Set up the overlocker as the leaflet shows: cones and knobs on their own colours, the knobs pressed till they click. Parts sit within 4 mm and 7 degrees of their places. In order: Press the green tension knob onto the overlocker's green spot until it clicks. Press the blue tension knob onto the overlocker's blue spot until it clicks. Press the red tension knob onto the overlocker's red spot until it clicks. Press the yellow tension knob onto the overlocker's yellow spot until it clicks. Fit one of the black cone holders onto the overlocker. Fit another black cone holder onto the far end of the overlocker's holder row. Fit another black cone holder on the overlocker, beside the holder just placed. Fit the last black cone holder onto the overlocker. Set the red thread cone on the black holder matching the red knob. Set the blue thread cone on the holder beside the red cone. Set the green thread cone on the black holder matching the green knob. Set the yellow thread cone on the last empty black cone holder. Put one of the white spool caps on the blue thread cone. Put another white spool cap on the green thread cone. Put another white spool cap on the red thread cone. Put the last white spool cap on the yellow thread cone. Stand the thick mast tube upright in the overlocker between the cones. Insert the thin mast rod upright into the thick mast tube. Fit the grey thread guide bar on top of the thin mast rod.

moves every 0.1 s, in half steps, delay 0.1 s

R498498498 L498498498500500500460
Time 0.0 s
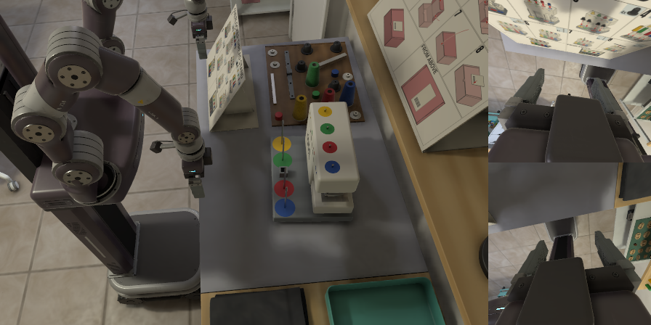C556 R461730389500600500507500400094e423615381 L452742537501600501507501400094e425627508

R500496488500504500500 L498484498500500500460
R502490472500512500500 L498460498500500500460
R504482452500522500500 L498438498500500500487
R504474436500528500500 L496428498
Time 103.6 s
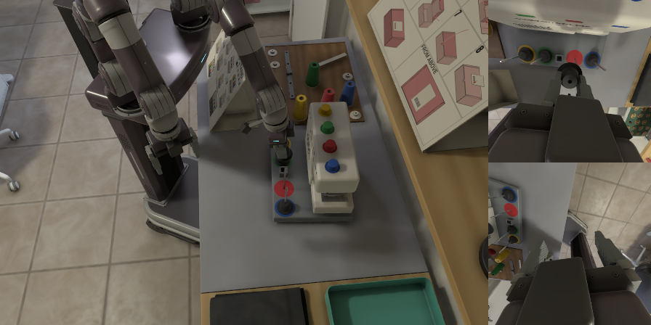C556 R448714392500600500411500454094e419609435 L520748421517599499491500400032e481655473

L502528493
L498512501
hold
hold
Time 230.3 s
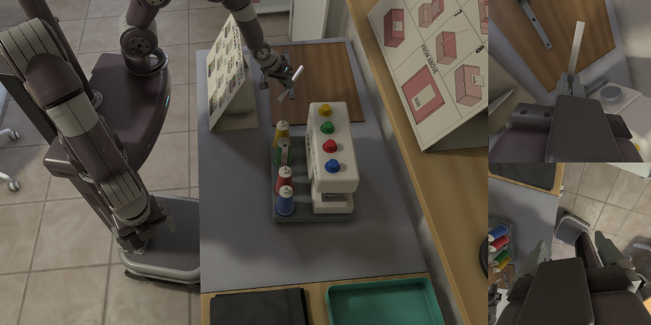C556 R437715340500600500413500450094e408608380 L531764508549586513573468439011e474651496

L511468456519522477500
L507468457521520477500
L507468457521518477500
L507468455521518475500
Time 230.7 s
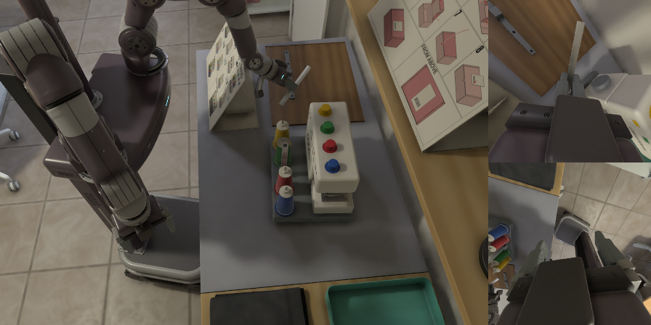C556 R437715340500600500413500450094e408608380 L533758499564575517557468425011e472649488

L504470453521516475500
L504468453523514475500
L504466453523514475500
L502466451523514475500
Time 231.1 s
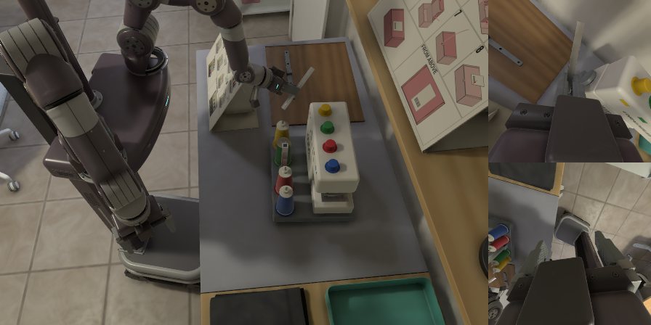C556 R437715340500600500413500450094e408608380 L534751489578560520543472414011e470650480

L500466450523514473500
L497466446523512471500
L497466444521510471500
L495464440521510471500
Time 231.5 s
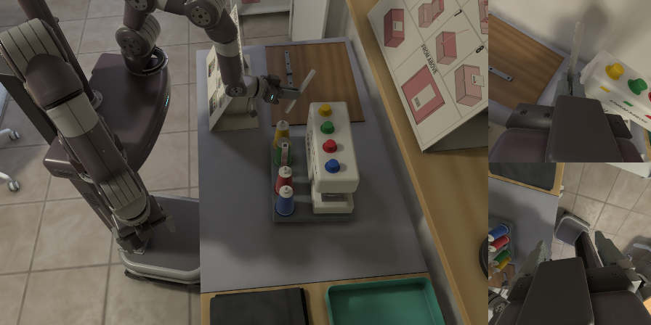C556 R437715340500600500413500450094e408608380 L535744478589540520530481407011e469654470

L492464436521510471500
L488462433518510470500
L483462430518512468500
L481462424516512468500
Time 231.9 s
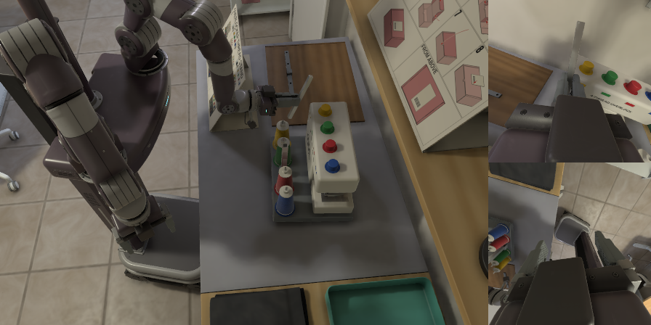C556 R437715340500600500413500450094e408608380 L533736463597515518519490402011e465660457

L476462418514512468500
L469464411512514470500
L462468408510516470500
L461480414507518477500
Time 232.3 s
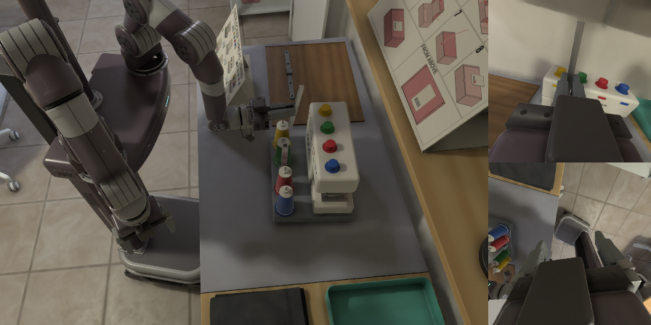C556 R437715340500600500413500450094e408608380 L528730448599495511511497401011e461665449

L465496426504516483500
L476514455501512490500
L490526481
L498520496
